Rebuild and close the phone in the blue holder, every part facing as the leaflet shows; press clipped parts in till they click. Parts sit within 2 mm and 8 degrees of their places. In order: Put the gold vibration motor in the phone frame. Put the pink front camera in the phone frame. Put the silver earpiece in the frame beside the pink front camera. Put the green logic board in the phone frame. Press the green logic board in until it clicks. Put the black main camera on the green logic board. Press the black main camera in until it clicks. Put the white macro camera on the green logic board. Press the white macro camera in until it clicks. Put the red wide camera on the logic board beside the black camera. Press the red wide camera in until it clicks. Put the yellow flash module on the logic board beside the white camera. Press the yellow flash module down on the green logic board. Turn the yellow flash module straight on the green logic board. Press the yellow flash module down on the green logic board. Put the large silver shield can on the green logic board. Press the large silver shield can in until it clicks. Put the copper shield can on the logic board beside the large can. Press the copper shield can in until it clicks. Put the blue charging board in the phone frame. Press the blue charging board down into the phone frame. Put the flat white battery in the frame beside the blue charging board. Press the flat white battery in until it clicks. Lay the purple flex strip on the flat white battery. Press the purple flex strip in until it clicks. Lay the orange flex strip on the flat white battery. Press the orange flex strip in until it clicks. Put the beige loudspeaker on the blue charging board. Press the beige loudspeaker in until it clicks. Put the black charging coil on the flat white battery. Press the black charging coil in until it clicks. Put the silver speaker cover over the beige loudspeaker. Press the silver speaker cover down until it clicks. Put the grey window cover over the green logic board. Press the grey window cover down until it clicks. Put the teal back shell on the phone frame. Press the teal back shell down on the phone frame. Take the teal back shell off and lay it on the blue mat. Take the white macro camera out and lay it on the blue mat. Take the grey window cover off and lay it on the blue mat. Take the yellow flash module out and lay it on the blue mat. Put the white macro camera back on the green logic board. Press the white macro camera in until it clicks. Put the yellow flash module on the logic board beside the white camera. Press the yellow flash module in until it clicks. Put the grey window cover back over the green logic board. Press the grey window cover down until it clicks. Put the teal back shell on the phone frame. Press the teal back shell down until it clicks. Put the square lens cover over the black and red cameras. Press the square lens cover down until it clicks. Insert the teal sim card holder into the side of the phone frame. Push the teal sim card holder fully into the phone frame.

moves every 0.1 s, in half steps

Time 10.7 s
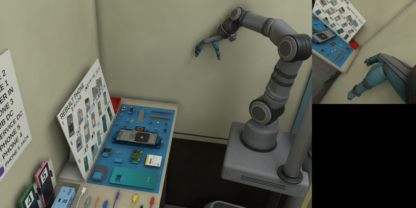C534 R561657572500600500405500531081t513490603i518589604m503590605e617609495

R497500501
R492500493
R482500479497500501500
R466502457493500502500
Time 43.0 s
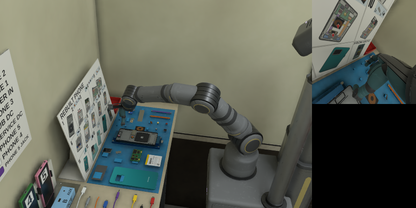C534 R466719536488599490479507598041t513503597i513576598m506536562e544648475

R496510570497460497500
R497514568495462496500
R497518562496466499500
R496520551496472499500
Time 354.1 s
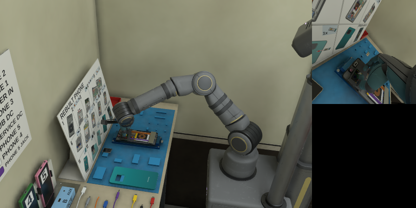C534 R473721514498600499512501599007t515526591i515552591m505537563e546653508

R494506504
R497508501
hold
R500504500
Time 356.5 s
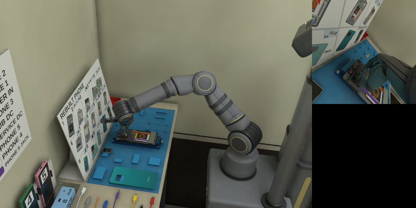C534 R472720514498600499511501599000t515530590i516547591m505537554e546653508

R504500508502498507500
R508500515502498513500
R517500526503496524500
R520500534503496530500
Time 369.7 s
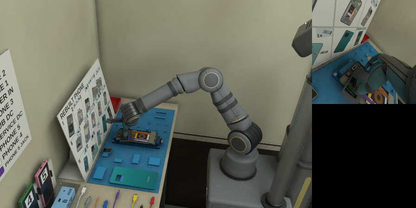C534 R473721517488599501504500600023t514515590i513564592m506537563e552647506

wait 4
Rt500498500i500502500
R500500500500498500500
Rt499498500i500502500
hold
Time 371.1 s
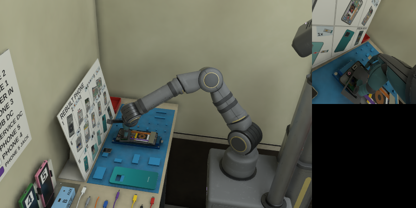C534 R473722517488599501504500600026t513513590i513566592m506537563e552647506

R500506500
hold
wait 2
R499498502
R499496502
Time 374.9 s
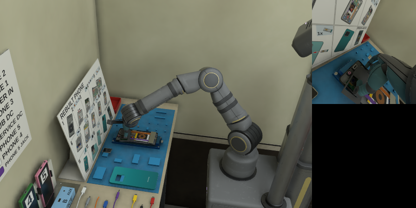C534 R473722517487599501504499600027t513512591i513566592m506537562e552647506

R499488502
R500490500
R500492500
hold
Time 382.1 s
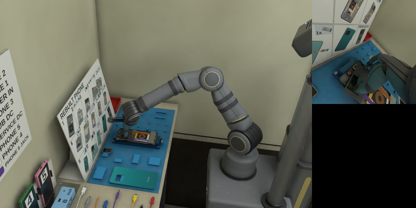C534 R473723518488599495502505600020t514517591i514562591m506537562e553647507

hold
R500492500t499496500i499504500
R502490501
R502488501500496500500t498496500i499504500
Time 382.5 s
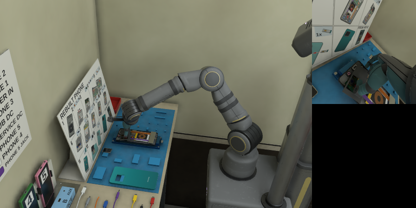C534 R473722518488599495502505600025t513514591i513565592m506537562e553647507

R500490500500490500500t500496500
R500492500499480502500
R498494499499472502500
R500494500499464502500
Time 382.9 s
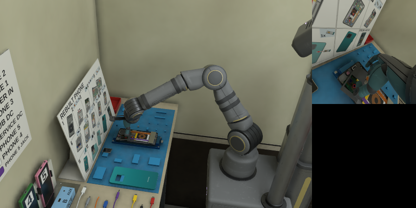C534 R473720518488599494491505600031t513510591i513569592m506537562e556645507

R500496500499460502500
R500496500499458502500
R500498500499458502500
R498496499499458502500
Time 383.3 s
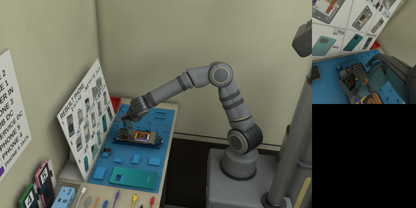C534 R473720517489599491466505594031t513509591i513569592m506537562e561642508

R498498499499458502500
R498498499499458504500
R498500499499460504500
R498498499497460501500
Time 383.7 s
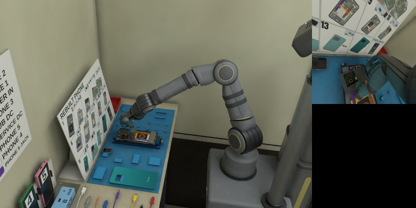C534 R473720517490599488443504582031t513509591i513569592m506537562e566641509

R498498499497458501500
R500498500497458501500
R500500500497458501500
R498500499497458501500
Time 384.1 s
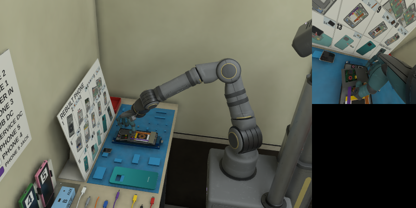C534 R473719516493599485426505567031t513509591i513569592m506537562e569642513

R498500499497458501500
R498500499497458501500
R498502499497458501500
R498502499497458501500
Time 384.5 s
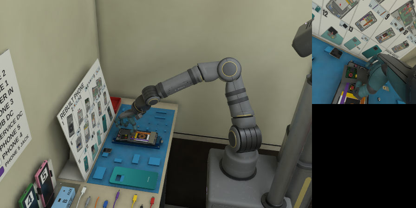C534 R472720516497598482410505543031t513509591i513569592m506537562e572646521

R497502501497458501500
R497502501497458501500
R498502499497458501500
R498504499497462501500
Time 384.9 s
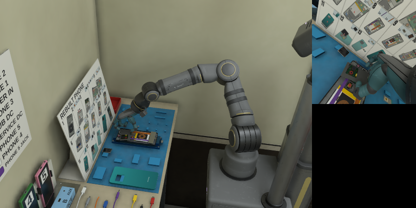C534 R472720516502598481402505518031t513509591i513569592m506537562e574655532

R498504499500466500500
R498504499500474500500
R499504497500482500500
R501504498498490499500
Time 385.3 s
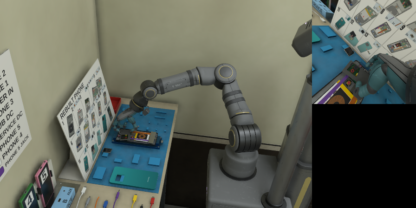C534 R472721516505598481400505500031t513509591i513569592m506537562e573662537

R500502500498494499500
hold
R498500499500498500500
Re500510506
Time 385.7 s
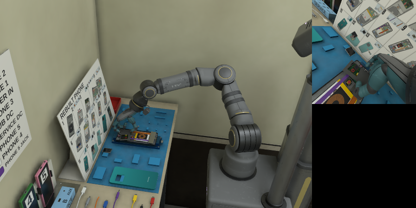C534 R472721516505598481400505497031t513509591i513569592m506537562e573664537

hold
Re501514509
hold
hold
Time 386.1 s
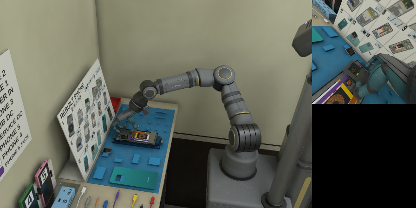C534 R472721516506598481400505497031t513509591i513569592m506537562e573666539

hold
R503506499
R503510497501498498500
R503512497
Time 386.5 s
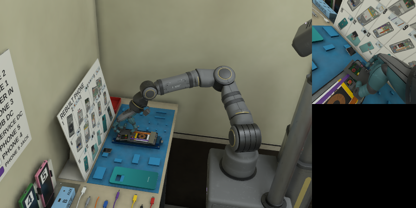C534 R472722515506598481400505497031t513509591i513569592m506537562e573666539

R501512498
R500510500
hold
R500502500
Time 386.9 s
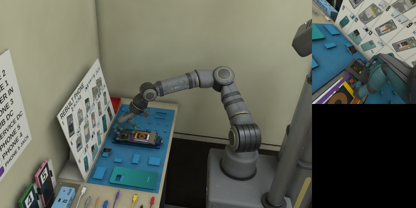C534 R473724515507598481400506496031t513509591i513569592m506537562e573667539

hold
Rt500505500i500495500
hold
R500500500i501495500
Rt500501500i500499500
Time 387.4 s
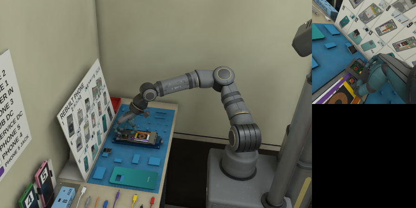C534 R473724515506598481400506496025t513513591i513565592m506537562e573667539

Rt500502499i500497499m500500498
Rm500500497
Rt500503499
R500498500i500497500m500500497
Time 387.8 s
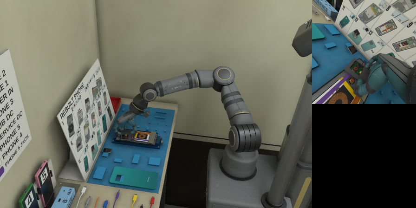C534 R473724515507598481400506496024t513514590i513564591m506537560e573667539

R500496500m500500497
R500494500
R499492502m500500498
R499490502
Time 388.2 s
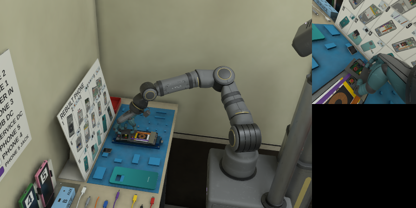C534 R473723515507598481400506496024t513514590i513564592m506537557e573666539

R500490500
hold
hold
hold
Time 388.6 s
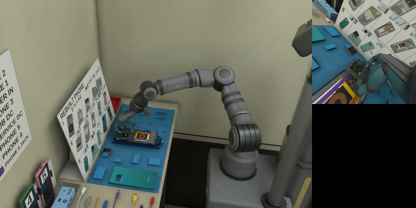C534 R473722515507598481400506496024t513514590i513564592m506537556e573666539

R505492485502502501500
R513486466503506499500
R525484437503512497500
R535490413503518497500
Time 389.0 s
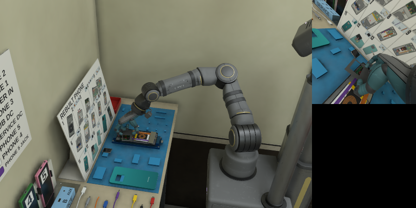C534 R476720508506598482400507501024t513514590i513564592m506537556e574662537

R541500395505522497500
R544514392506522496500e503416421
R540528404504518495500e493428420
R532536422501516496500e486446428
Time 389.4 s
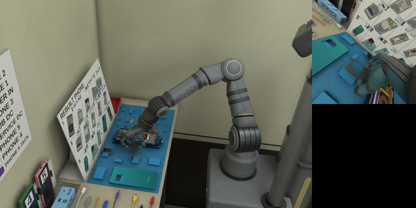C534 R483723490506599485401509514024t513514590i513564592m506537556e575647524

R521536450
R511528474
R503518490500502500500
R501512496
